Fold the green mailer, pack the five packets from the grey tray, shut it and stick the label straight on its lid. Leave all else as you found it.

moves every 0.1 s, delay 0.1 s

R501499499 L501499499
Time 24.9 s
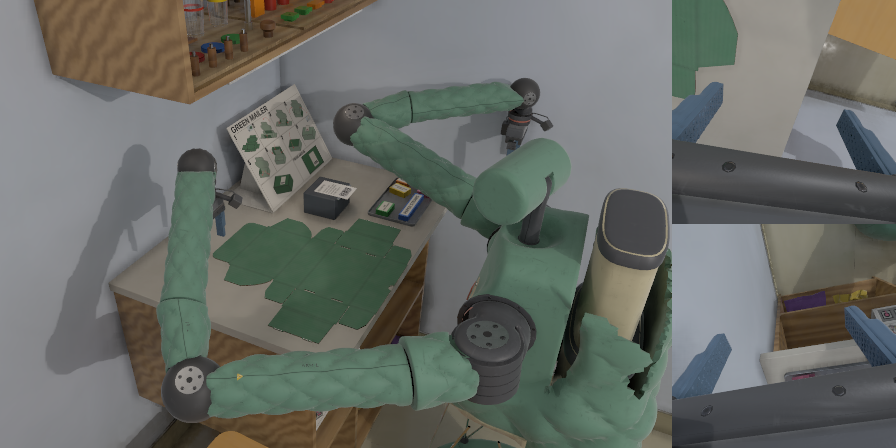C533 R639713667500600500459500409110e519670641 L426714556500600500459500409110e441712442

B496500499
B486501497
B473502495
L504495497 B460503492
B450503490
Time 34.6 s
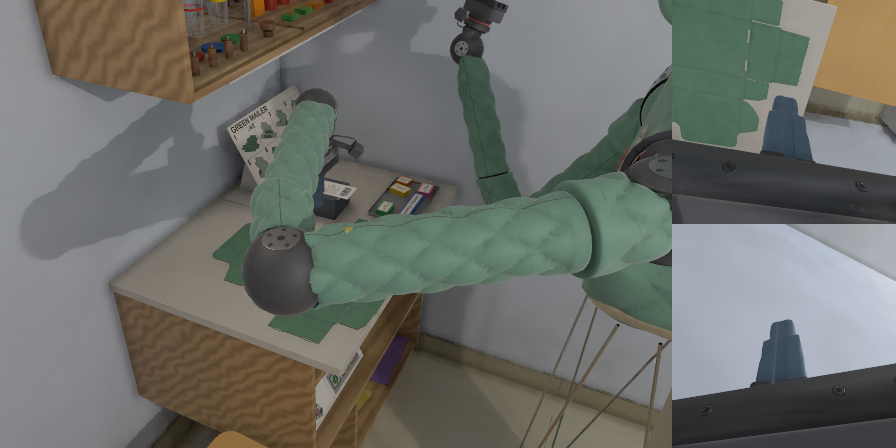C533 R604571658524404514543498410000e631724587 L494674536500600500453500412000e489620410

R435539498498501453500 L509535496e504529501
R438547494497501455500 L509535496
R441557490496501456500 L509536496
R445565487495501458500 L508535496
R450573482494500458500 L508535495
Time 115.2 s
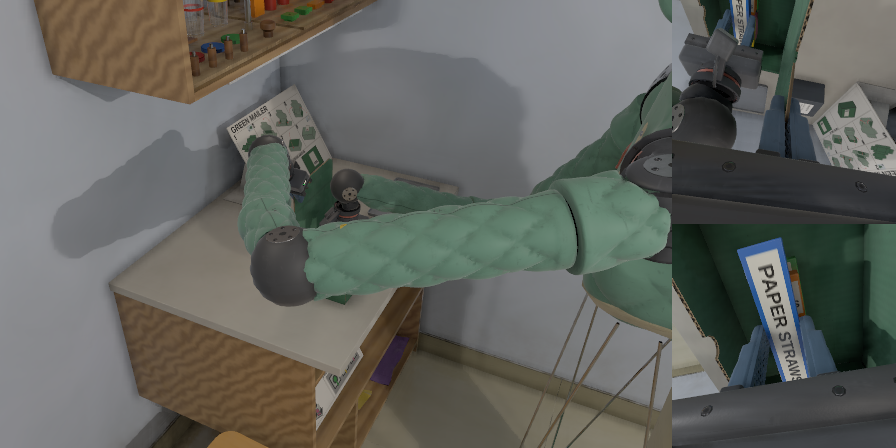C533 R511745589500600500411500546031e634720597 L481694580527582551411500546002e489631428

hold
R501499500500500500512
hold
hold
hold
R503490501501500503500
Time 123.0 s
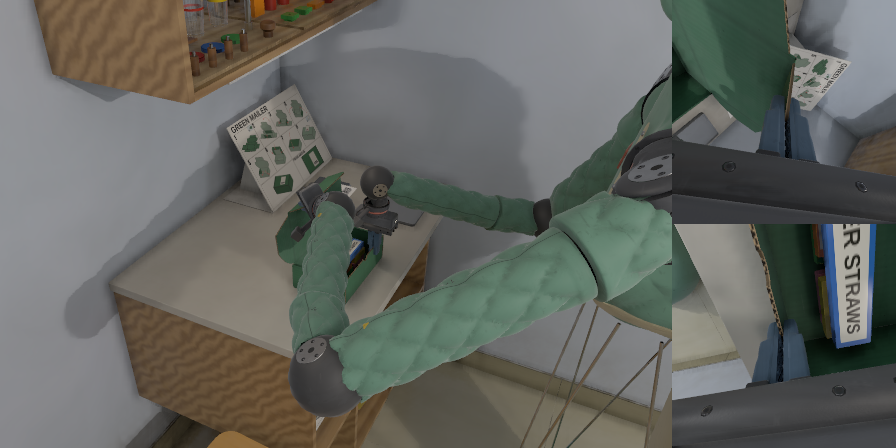C533 R531744592500600500412501547002e652723601 L483698579464543583454415524002e502666408

R501499500500500500528 L502498500500500500538
hold
hold
L501499500
hold
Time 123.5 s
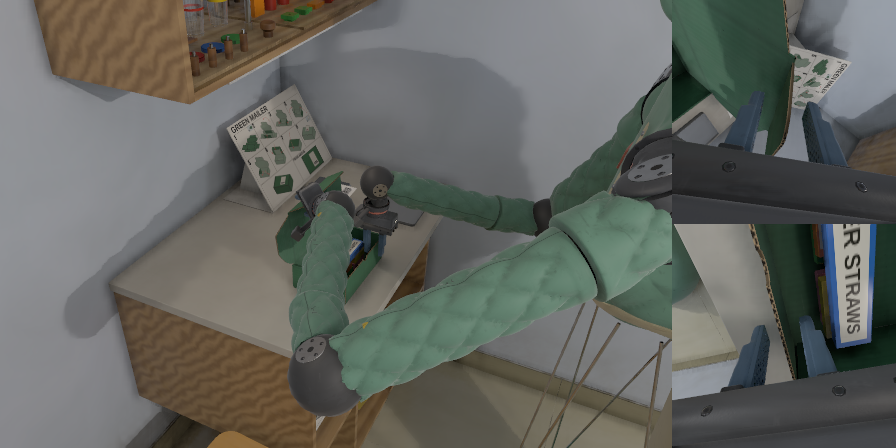C533 R531745592501600500412501547030e652723601 L483698579464543583453415524040e502666408

hold
R502495501501499502500 L500497496
R505475509504497508500 L495493476500501499500
R508457517507494514500 L489488456499501496500
R509457520507484514500 L487491458496501489500
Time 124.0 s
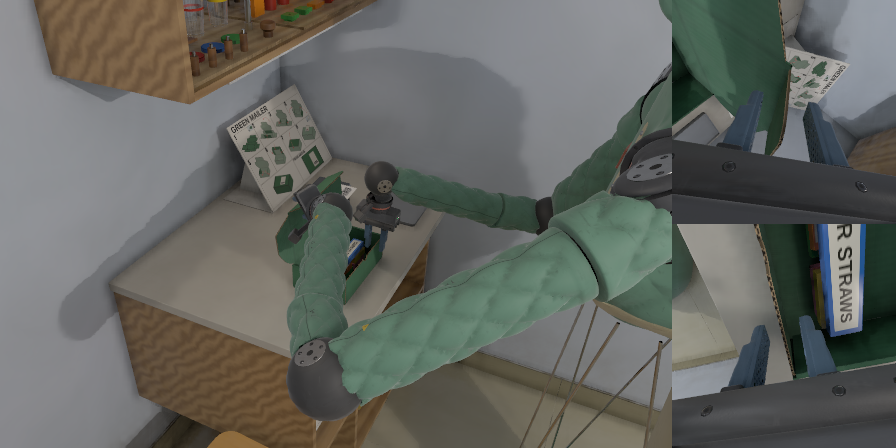C533 R531739595494600503410493544030e654723603 L481697573465544583453415525040e502664404

R508472519505474511500e520480536 L489498475492501481500
R506482520504468509500e520477538 L489503488490501477500
R505485521504468508500e519477535 L488505490489501476500
R505484521504468508500 L488506489489501476500
R506483519504468507500 L489504488490501477500e493483511
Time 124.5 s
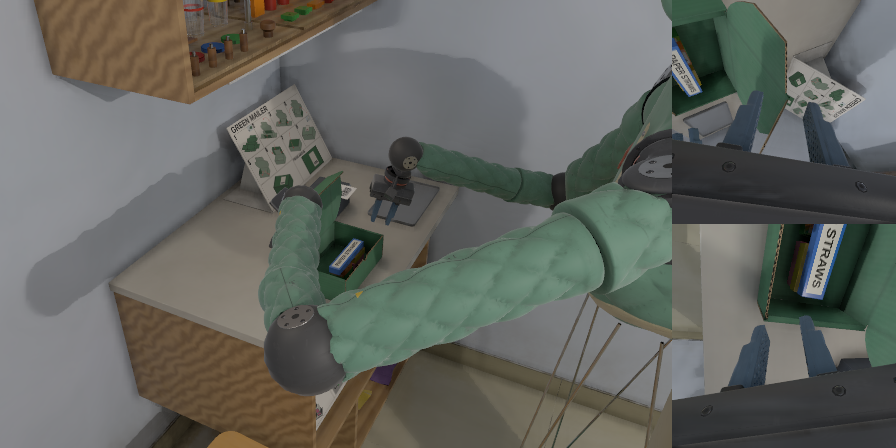C533 R534726605473596504404473497030e667713620 L474697562485564575428441536040e495641396

R507482519504467508500 L489504487489501475500e500512512
R506479522505461510500 L487506484487502470500e505535516
R506477527506454511510 L485508484486502466500e503534527
R502478529507452512500 L488515491488502470500
R498481527506453512500e506465529 L491521500491501477500
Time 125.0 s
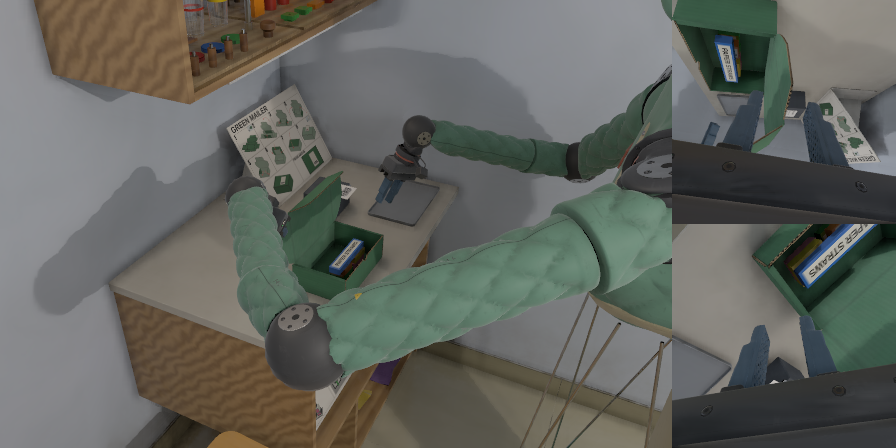C533 R537716617460591489434463434031e680698637 L467701555523577559411491545040e495645401

R492483525506454512500e497470524 L497525506494501485500
R486485525505457513500 L503522510497500493500
R481487523504459515500 L508520512
R476489521504459515500 L510519512
R471490520504458515500 L510518512
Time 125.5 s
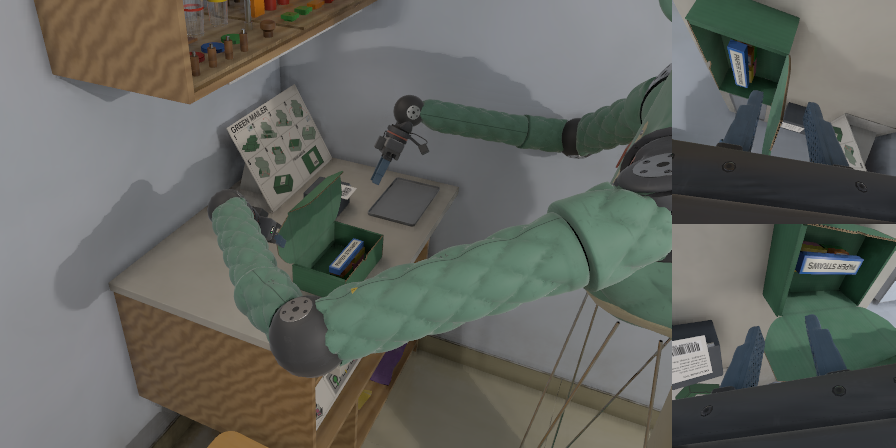C533 R530709630457583464509464407040e680684648 L467713559537576553412511546040e495652413

R468491520504458515500 L509516510
R468492521504457516500 L505509505
R468493520505458516500
R472498512504464514500
R479506501503475510500
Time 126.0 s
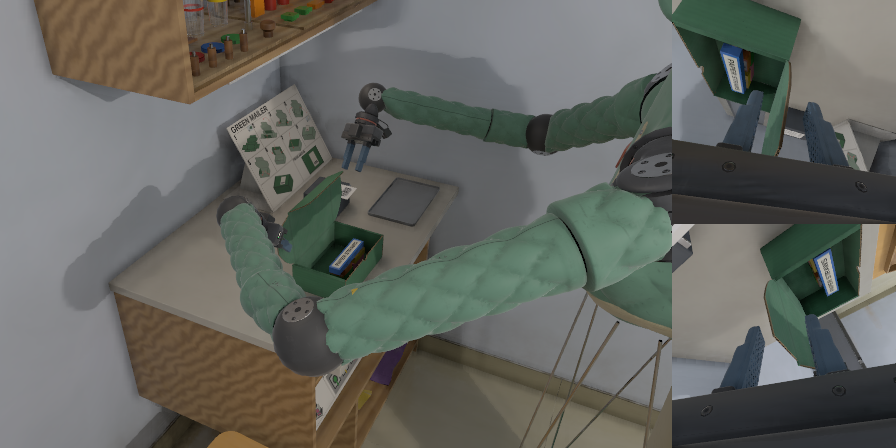C533 R514706641472576442578482439040e656681648 L469719563537576553412511546040e496656417

R486515490502486505500
R491520483502495502500
R494523479
R494523480501501500460 L501499499500500500460
R496514487
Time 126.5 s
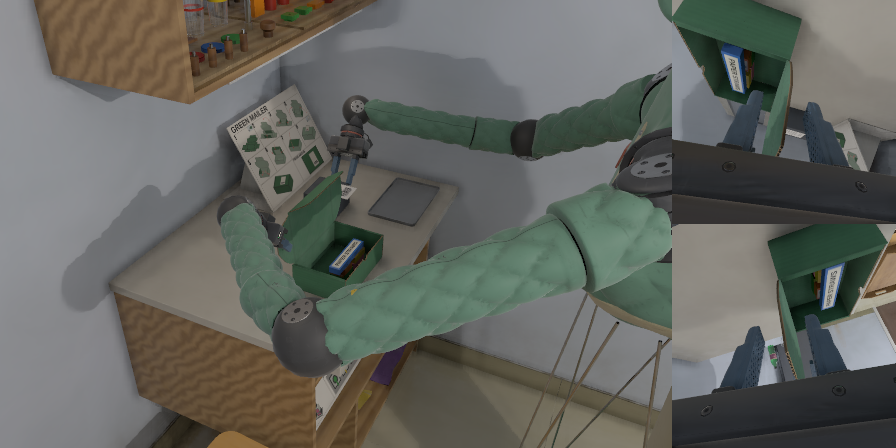C533 R508715636478576439588489454040e645683643 L470719563537576553412511546040e496655417

R498506494
hold
L501498499
hold
hold
R501498499
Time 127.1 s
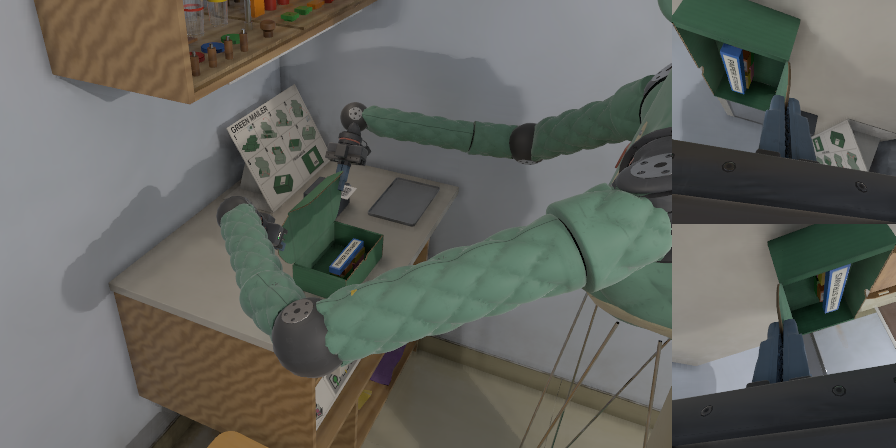C533 R506719633477576439588489454002e644685641 L470719563537576553412511546002e496656417

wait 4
L501497499e499499509
hold
L501496499
R501498498
L501498499
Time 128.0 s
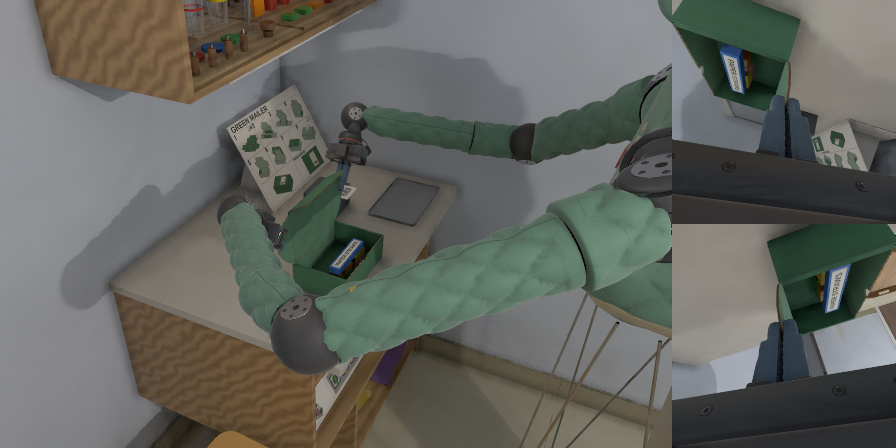C533 R506719633477576439588489454002e644685641 L470719563537576553412510546002e495654417

L502498499500499500500
R503498497501507500500 L504498498499493500500
R506498495502515499500 L507498497499485501500
R509497492502522499500 L511498496498478501500
R510496490503526499500 L514496496497473501500
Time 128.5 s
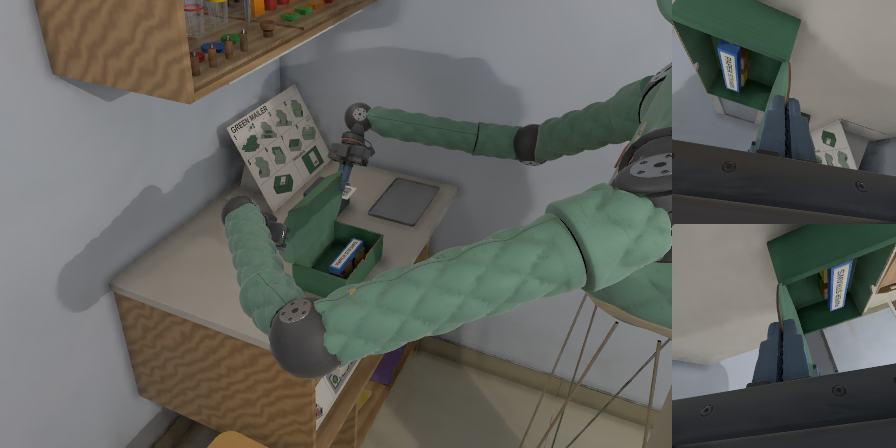C533 R507719633471577443583489445002e649686642 L471719563531577556408510537002e496653413

R510497489503529498500 L515497498497471501500e502501490
R509498488503530498500 L515497499497470501500e508519494
R507499487503531498500 L514499501497469501500e514537501
R505499486503532498500 L514500504497469501500e520550508
R504499485503534498500 L515500505497467501500e521553517
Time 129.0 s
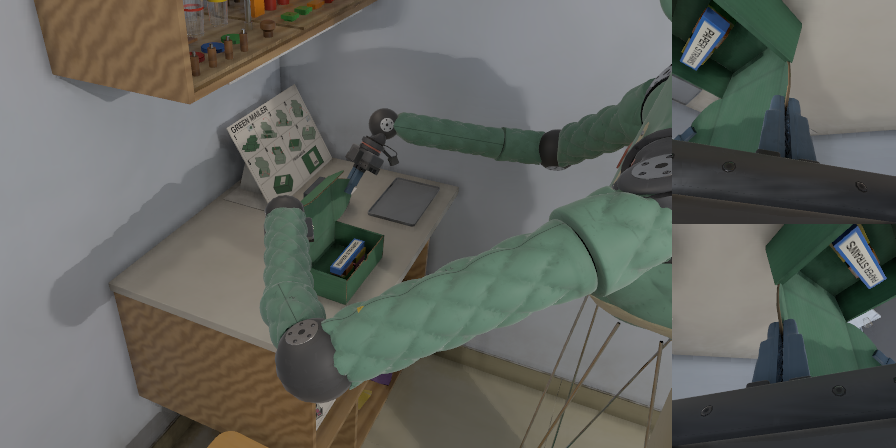C533 R512717628450580467544491411002e665691642 L477717562498580560401508486002e499657404

R502498483503535499500 L515499506497464501500e517544525
R501498482503535499500 L513498508497464502500
R499498483503534499500 L512498510497465502500
R499500483504532501500 L512500510499468504500
R501502483505530506500 L514502508503469508500
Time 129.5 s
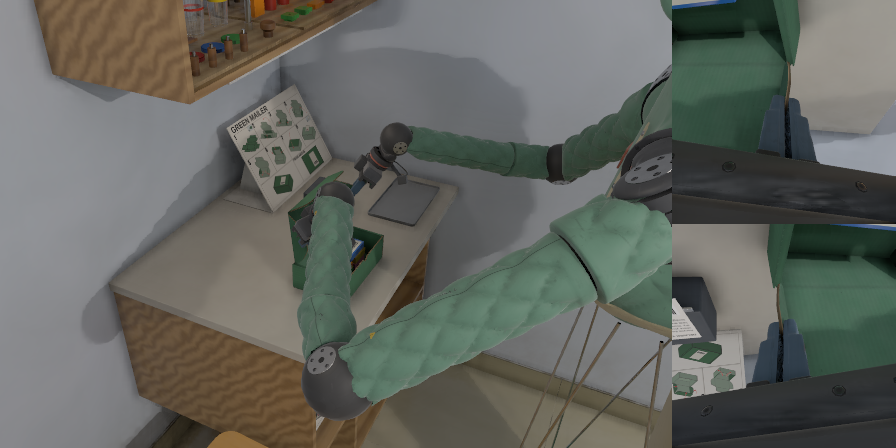C533 R513717621444583503489496401002e666700635 L483717564466583545424503435002e506677416

R505504483507526512500 L515504504506474512500e516526528
R508507484508521517500 L517507501509479516500e517526518
R510509486509514520500 L516509498511486518500e518524507
R512513489510507521500 L516512495512493521500e518523496
R513514492511502522500 L514513493512498522500e516519489
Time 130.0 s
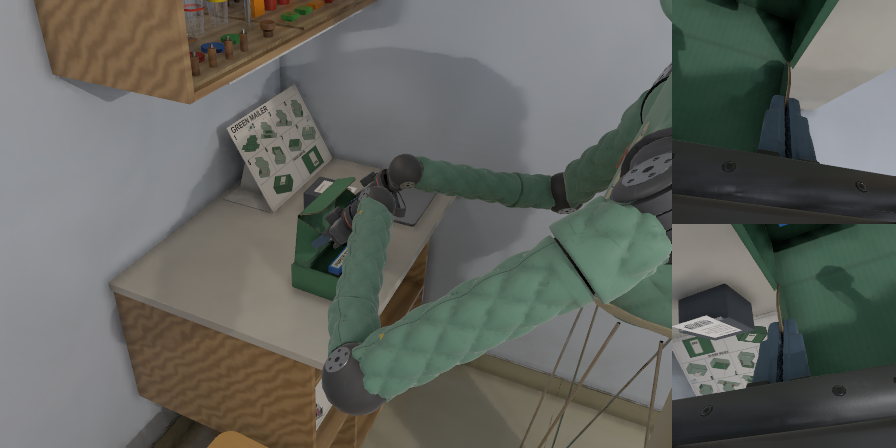C533 R515720613438567540444498417002e669714619 L491720567431567528463501407002e514690427

R512516493511500522500 L512515493511500522500e515519489
R511517494511500521500 L510516494511500521500e515518492
R509517495511500520500 L508516495511500520500e515517495
R507515495510500518500 L507513496510500518500e514514499
R506514496508500516500 L506513496508500516500e512512501
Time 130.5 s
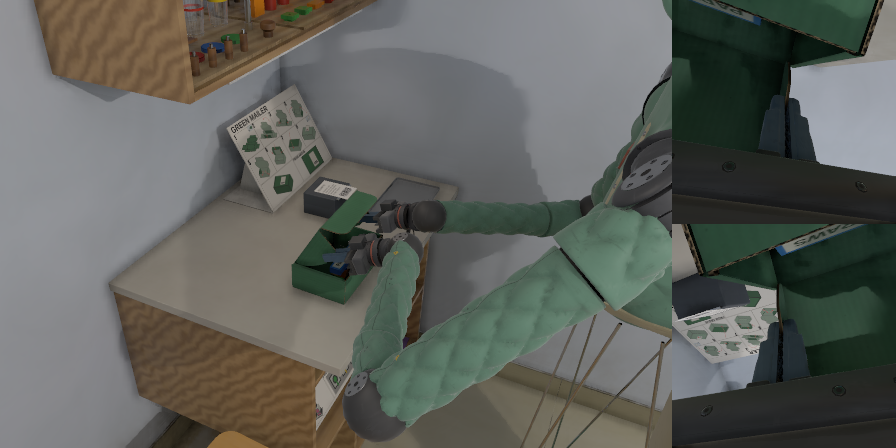C533 R520728610419530551445493417002e688724606 L497728565412531537463507407002e522699421

R505510496506501512500 L504509497506500512500e508509503
L502504498e504505503
R501502499 L501500499502500502500e501501503
hold
L501498499
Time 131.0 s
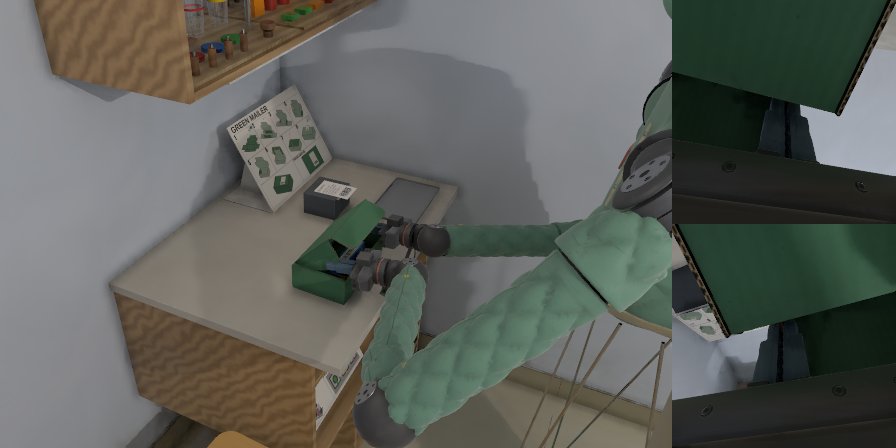C533 R522732609416512553446492416002e694730594 L499733564409512539462508408002e526703421

R501499499500500500500
R501499499500500500522
hold
hold
hold
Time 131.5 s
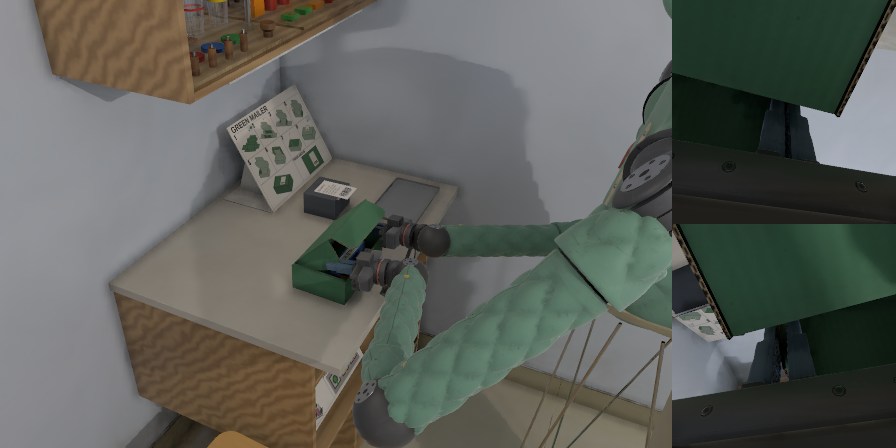C533 R522732609416512553446492416019e694730594 L499733564409512539462508408002e526703421

R509496495501498497500
R529491487502493491500e522480533
R539483489499492486476e528467552
R534473504491495483500e514460561
R521465518483500482500e495461558
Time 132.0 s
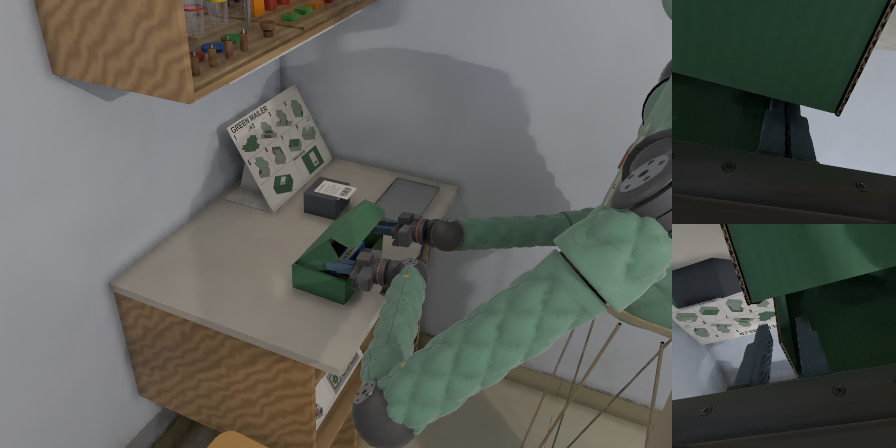C533 R531730605414521547451497413024e702723605 L499732564409512539462508408002e526703421

R504458517474507482500e468473543
R488452508467514483500e440491521
R473455499463520484500e416508497
R463470492465524487500e405518476
R456484488468527489500e401516467
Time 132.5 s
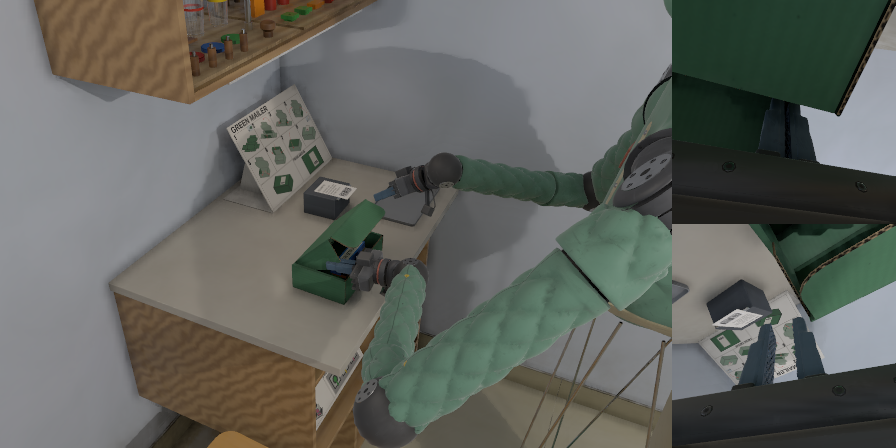C533 R531710612433564538435474428007e684713621 L499733564409512539461508408002e526702420

R450496486469530490500e403498481
R446502486470533490500e409478497
R446511487473535491500e417481486
R445518485474536492500e422494461
R452532484478532493500e437504449
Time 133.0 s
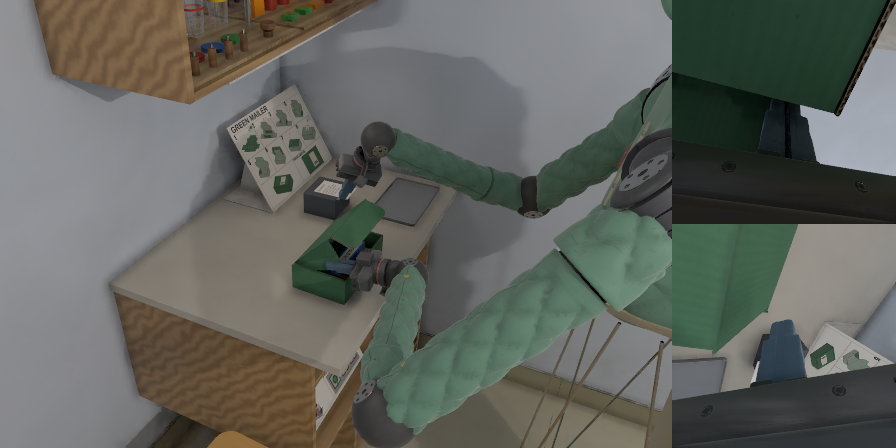C533 R505709606464590523407464493000e638712612 L499733564409512539462508408002e526702421

R458542484484529494500e450503450
R470554488489523494500e465503459
R483558492493515494500e478502471
R495553496495508495500
R502538498498502497500
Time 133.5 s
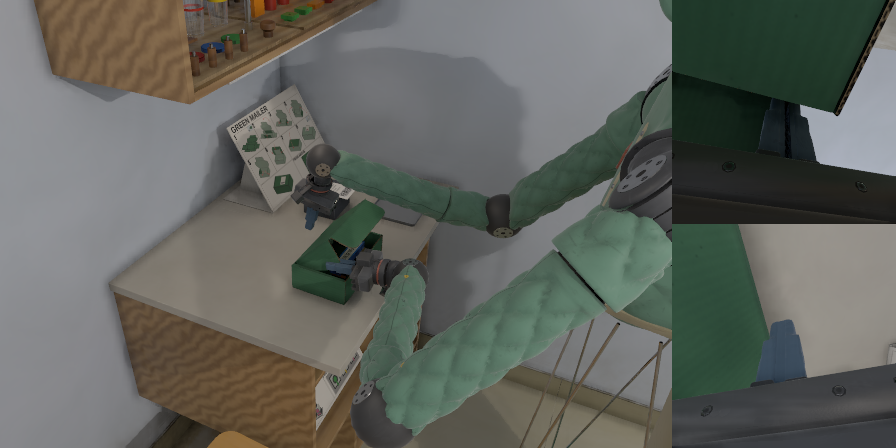C533 R486733600483598509412481544000e616714591 L499732564409512539462508408002e526702421

R505522499
hold
hold
hold
R501499500
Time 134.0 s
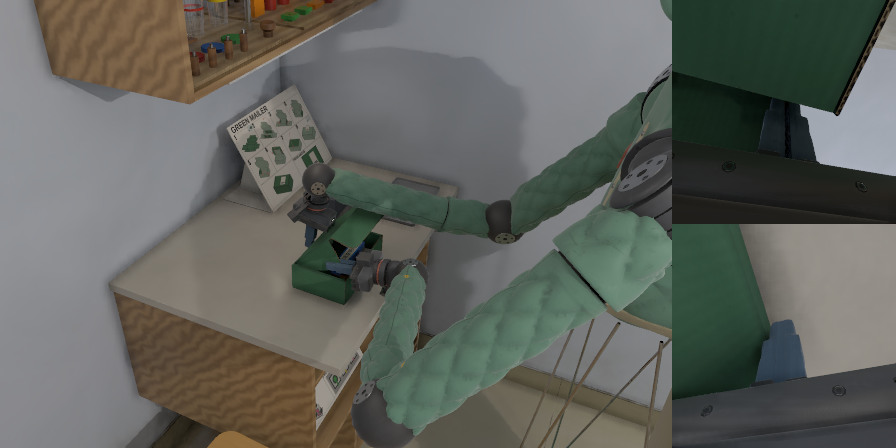C533 R486743599486599507412485546000e617716588 L499732564409512539462508408002e526702420

hold
R502500501
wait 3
L501498500500499500522
hold
L501498500501500501500
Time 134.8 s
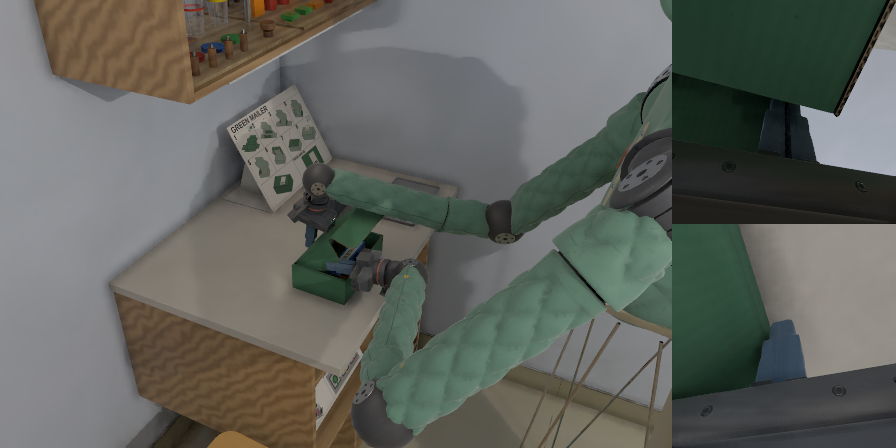C533 R486744599487599507412485546000e617716588 L499733564409512539462508408002e526702421

hold
hold
hold
L508497496497502498500
L526492485490507494500e493491482
